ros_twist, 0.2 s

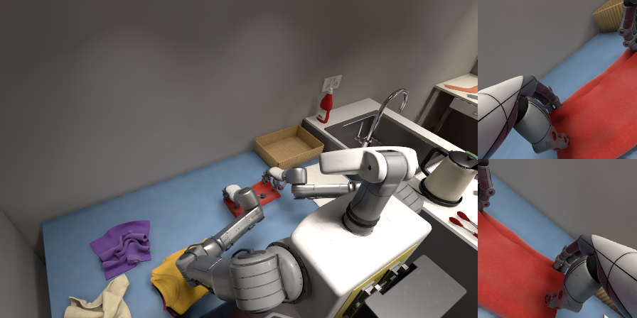R 630 -259 35, 19 1 -98, 98 7 19, 43, tips 14 21 134, 25 80 135, 7 81 135, -12 81 131. L 627 -44 34, 18 -1 -98, -98 6 -18, 43, tips 14 -21 134, 25 -80 135, 7 -80 135, -12 -81 131. Base. Camera -120 446 1081, 63 -42 -66, -52 -85 5

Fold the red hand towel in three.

right_twist: {linear: {x: 0.077, y: 0.003, z: 0.000}, angular: {x: 0.00, y: 0.00, z: 0.00}}
right_gripper: {position: 0.043}
right_thumb: {thumb_x: 0.000, thumb_y: 0.000, thumb_z: 0.000}
right_index: {index_x: 0.000, index_y: 0.000, index_z: 0.000}
right_middle: {middle_x: 0.000, middle_y: 0.000, middle_z: 0.000}
right_ring: {ring_x: 0.000, ring_y: 0.000, ring_z: 0.000}
left_twist: {linear: {x: 0.074, y: -0.001, z: 0.001}, angular: {x: 0.00, y: 0.00, z: 0.00}}
left_gripper: {position: 0.043}
left_thumb: {thumb_x: 0.000, thumb_y: 0.000, thumb_z: 0.000}
left_index: {index_x: 0.000, index_y: 0.000, index_z: 0.000}
left_middle: {middle_x: 0.000, middle_y: 0.000, middle_z: 0.000}
left_ring: {ring_x: 0.000, ring_y: 0.000, ring_z: 0.000}
cmd_vel: {linear: {x: 0.000, y: 0.000}, angular: {z: 0.00}}
